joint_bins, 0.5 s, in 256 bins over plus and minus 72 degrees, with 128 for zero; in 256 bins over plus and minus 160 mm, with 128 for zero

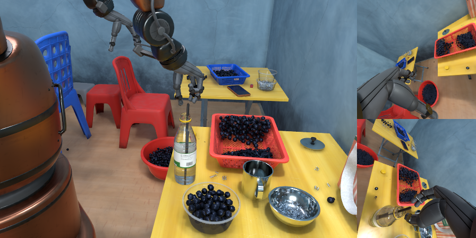R joints 33 38 -4 119 -25 -19 -14, 434 -359 756, -3 0 -100, 100 -1 -3, 25, tips 13 21 105, 20 58 105, 5 59 105, -8 34 55. L joints -67 56 -37 121 62 -10 -22, 425 -64 848, 0 0 -100, -100 0 0, 81, tips 13 10 103, 18 -89 104, 3 -89 105, -11 -90 102. Torso joints 63. Camera 18 -857 1016, 55 71 -44, 79 -62 0

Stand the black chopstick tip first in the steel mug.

127 134 126 125 129 125 127 63 127 125 129 128 128 129 128 128 129 127 128 128 128 128 128 128 128 128 128 255 128 128 128 128 128 128 128 128 128 128 128 128 128
